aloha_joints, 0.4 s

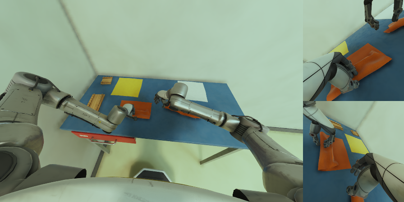R joints 44 34 -60 112 37 -65 30, 588 -6 215, 1 0 -100, 67 74 1, 40, tips 14 23 134, 25 79 135, 7 79 136, -11 79 131. L joints 64 58 -114 127 1 -69 120, 509 192 158, 5 -1 -100, -100 -1 -5, 14, tips 16 -35 134, 25 -66 136, 7 -65 134, -11 -66 131. Torso joints 850. Base. Head 6 50. Camera 132 9 796, 64 7 -77, 11 -99 0
[1.113, 1.017, -1.996, 2.215, 0.022, -1.203, 2.103, 0.13, 0.016, -0.035, 0.134, 0.025, -0.066, 0.136, 0.007, -0.065, 0.134, -0.011, -0.066, 0.131, 0.762, 0.587, -1.044, 1.954, 0.638, -1.136, 0.526, 0.38, 0.014, 0.023, 0.134, 0.025, 0.079, 0.135, 0.007, 0.079, 0.136, -0.011, 0.079, 0.131, 0.850, 0.000, 0.000, 0.000, 0.106, 0.874]

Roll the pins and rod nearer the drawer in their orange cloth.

[1.131, 1.013, -1.986, 2.178, 0.050, -1.166, 2.091, 0.15, 0.016, -0.035, 0.134, 0.025, -0.065, 0.136, 0.007, -0.067, 0.136, -0.011, -0.066, 0.131, 0.763, 0.587, -1.043, 1.955, 0.639, -1.137, 0.527, 0.39, 0.014, 0.023, 0.134, 0.025, 0.078, 0.135, 0.007, 0.078, 0.136, -0.011, 0.079, 0.131, 0.849, 0.000, 0.000, 0.000, 0.107, 0.874]
